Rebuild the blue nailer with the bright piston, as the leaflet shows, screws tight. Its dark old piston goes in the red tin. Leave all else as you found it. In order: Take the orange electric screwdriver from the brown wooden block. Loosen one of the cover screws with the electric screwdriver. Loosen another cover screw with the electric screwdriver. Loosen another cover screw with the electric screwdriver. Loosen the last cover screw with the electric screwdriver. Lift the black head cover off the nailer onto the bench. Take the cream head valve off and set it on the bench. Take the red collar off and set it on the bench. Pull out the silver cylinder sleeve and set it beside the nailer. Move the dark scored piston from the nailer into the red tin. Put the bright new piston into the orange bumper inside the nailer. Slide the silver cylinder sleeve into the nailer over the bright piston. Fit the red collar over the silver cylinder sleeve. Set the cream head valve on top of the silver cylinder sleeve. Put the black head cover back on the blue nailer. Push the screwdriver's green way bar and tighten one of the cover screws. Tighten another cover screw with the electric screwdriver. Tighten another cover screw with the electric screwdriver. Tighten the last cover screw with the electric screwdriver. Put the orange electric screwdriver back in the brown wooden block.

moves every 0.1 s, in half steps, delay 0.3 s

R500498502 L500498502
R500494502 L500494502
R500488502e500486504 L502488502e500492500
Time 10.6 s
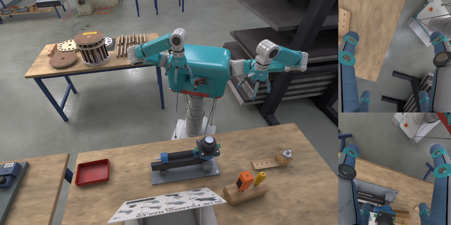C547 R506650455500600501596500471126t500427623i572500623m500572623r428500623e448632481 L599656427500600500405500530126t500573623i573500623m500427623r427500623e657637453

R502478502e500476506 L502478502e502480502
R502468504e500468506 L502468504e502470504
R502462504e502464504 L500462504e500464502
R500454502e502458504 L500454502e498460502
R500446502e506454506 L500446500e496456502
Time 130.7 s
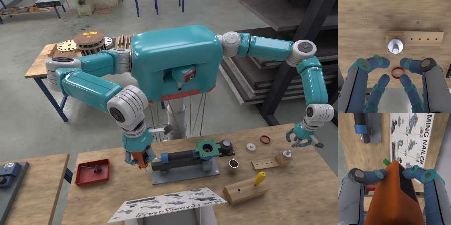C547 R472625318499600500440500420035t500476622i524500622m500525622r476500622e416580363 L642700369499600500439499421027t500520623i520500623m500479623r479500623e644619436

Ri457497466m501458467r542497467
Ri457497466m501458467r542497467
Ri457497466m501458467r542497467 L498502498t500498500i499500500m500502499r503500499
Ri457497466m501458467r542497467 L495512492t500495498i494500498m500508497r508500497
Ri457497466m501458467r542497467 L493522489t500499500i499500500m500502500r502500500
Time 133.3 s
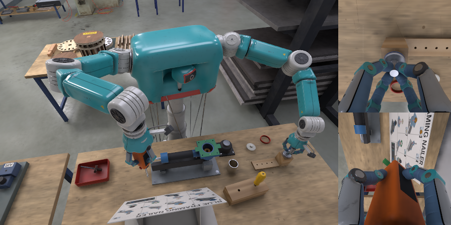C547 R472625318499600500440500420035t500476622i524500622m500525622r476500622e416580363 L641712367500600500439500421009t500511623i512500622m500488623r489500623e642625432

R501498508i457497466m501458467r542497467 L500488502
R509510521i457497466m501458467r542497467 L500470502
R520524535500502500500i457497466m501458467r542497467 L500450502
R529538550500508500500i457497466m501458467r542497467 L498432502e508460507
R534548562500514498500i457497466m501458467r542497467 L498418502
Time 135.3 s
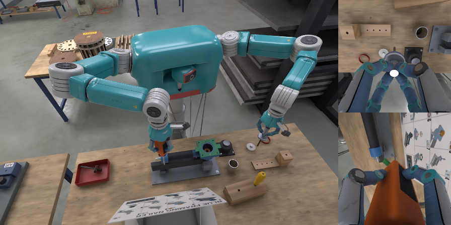C547 R486645340499600500428500431035t500476622i524500622m500525622r476500622e417583361 L591668368500600500439500421009t500511623i512500622m500488622r489500623e636604422

Ri457497466m501458467r542497467 L398472501
Ri457497466m501458467r542497467 L398472501
Ri457497466m501458467r542497467 L398472501e433482446
Ri457497466m501458467r542497467 L398476503
Ri457497466m501458467r542497467 L404492504
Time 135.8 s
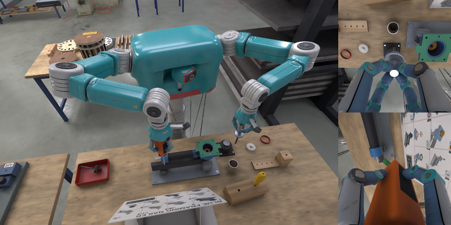C547 R486645340499600500428500431035t500476622i524500622m500525622r476500622e417583361 L560660368500600500439500421009t500511623i512500622m500488622r489500623e622602405

Ri457497466m501458467r542497467 L420524503
Ri457497466m501458467r542497467 L444550502
Ri457497466m501458467r542497467 L474560502
Ri457497466m501458467r542497467 L494556502
Ri457497466m501458467r542497467 L502544502
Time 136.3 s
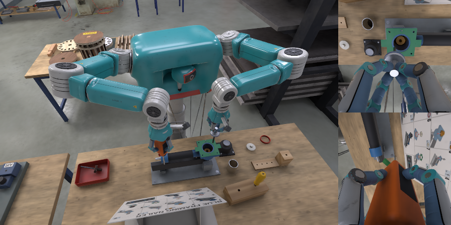C547 R486645340500600500428500431035t500476622i524500622m500525622r476500622e417583361 L538662368500600500439500421009t500511623i512500622m500488622r489500623e604603394

Ri457497466m501458467r542497467 L502528504
Ri457497466m501458467r542497467 L500512504
Ri457497466m501458467r542497467
Ri457497466m501458467r542497467
Ri457497466m501458467r542497467
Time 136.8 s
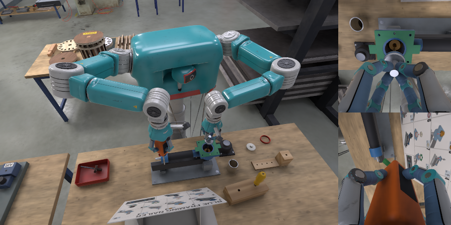C547 R486645340500600500428500431035t500476622i524500622m500525622r476500622e417583361 L536675368500600500439500421009t500511623i512500622m500488622r489500623e604610393

Ri457497466m501458467r542497467 L500496502498500500500
Ri457497466m501458467r542497467 L498496500496500500500
Ri457497466m501458467r542497467 L498498500496500498500
Ri457497466m501458467r542497467 L498502500
Ri457497466m501458467r542497467 L500506502
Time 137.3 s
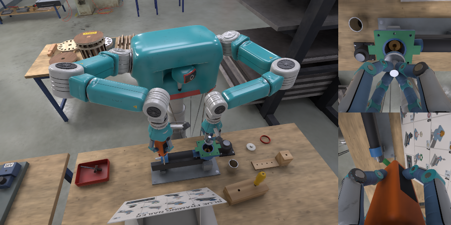C547 R486645340500600500428500431035t500476622i524500622m500525622r476500622e417583361 L536675368500600499439499421009t500511623i512500622m500488622r489500623e604609393

Ri457497466m501458467r542497467 L500508502
Ri457497466m501458467r542497467 L500508502
Ri457497466m501458467r542497467 L500508502
Ri457497466m501458467r542497467 L500508504
Ri457497466m501458467r542497467 L500506504
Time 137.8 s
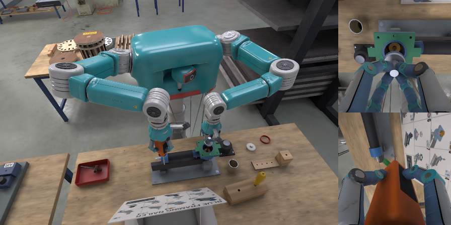C547 R486645340499600500428500431035t500476622i524500622m500525622r476500622e417583361 L536677367501600498439499421009t500511623i512500622m500488622r489500623e603611392

Ri457497466m501458467r542497467 L500506502
Ri457497466m501458467r542497467 L500508502
Ri457497466m501458467r542497467 L500508502
Ri457497466m501458467r542497467 L500506502
Ri457497466m501458467r542497467 L500506502
